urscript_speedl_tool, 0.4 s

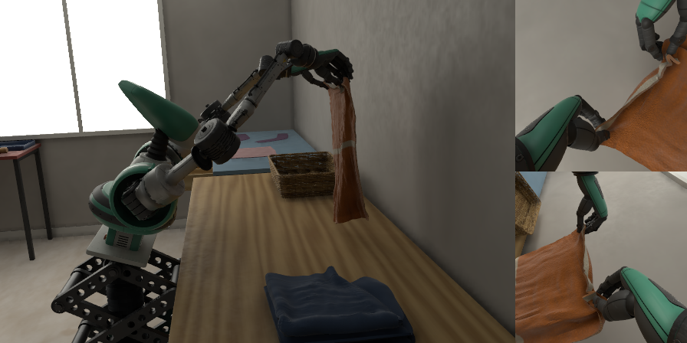R 254 102 1488, 71 70 3, 36 -40 85, 0, tips 21 46 122, 20 65 127, 5 56 125, -12 52 122, -28 54 109. L 238 118 1700, 71 70 5, -70 70 17, 0, tips 17 -38 125, 22 -50 126, 8 -48 126, -12 -47 122, -28 -49 109. Base. Camera 1393, -1 24 97, 100 4 0

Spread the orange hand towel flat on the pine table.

speedl(in_tool([-0.006, 0.006, 0.084, -0.01, -0.03, 0.00]), a=5) # right
rq_move(255) # right
set_thumb([0.000, 0.000, 0.000]) # right
set_index([0.000, 0.000, 0.000]) # right
set_middle([0.000, 0.000, 0.000]) # right
set_ring([0.000, -0.002, 0.000]) # right
set_little([0.000, 0.000, 0.000]) # right
speedl(in_tool([0.000, -0.009, 0.085, 0.02, -0.01, 0.00]), a=5) # left
rq_move(255) # left
set_thumb([0.000, 0.000, 0.000]) # left
set_index([0.000, 0.000, 0.000]) # left
set_middle([0.000, 0.000, 0.000]) # left
set_ring([0.000, 0.000, 0.000]) # left
set_little([0.000, 0.000, 0.000]) # left
set_base([0.000, 0.000, 0.000])
